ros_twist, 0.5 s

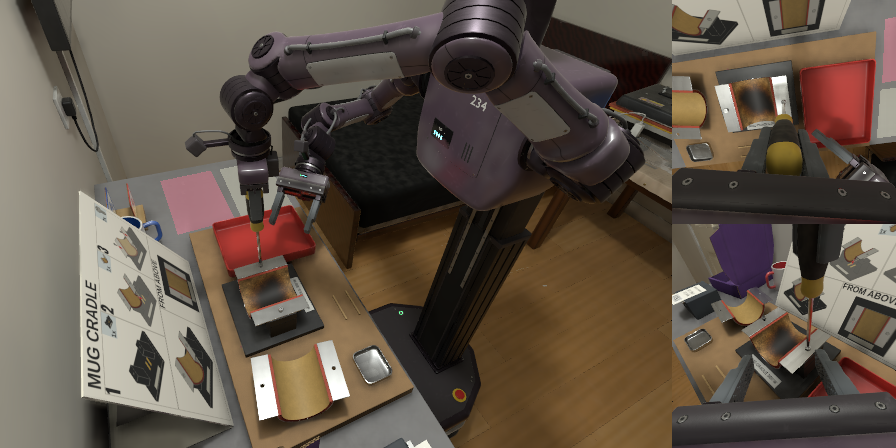R 443 -100 169, 59 66 -46, 74 -67 -1, 70. L 524 -70 260, 0 0 -100, -23 -97 0, 29. Base. Camera 666 485 735, -37 -64 -67, -90 44 8

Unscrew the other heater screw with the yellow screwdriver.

right_twist: {linear: {x: 0.000, y: 0.000, z: 0.000}, angular: {x: 0.00, y: 0.00, z: 0.00}}
right_gripper: {position: 0.070}
left_twist: {linear: {x: -0.001, y: 0.000, z: 0.000}, angular: {x: -0.01, y: 0.00, z: -2.24}}
left_gripper: {position: 0.000}
cmd_vel: {linear: {x: 0.000, y: 0.000}, angular: {z: 0.000}}
